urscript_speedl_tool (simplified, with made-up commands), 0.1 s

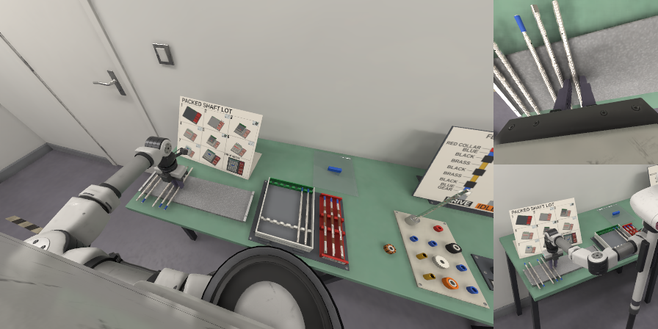R -299 601 411, -1 100 0, 96 0 -28, 17. Base. Head 16 49. Camera 1439, 0 75 66, 100 0 0

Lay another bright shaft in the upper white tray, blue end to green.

speedl(in_tool([-0.005, -0.004, 0.025, -0.02, -0.02, -0.09]), a=5)
rq_move(215)
set_base([0.000, 0.000, 0.00])
set_head([0.00, 0.00])
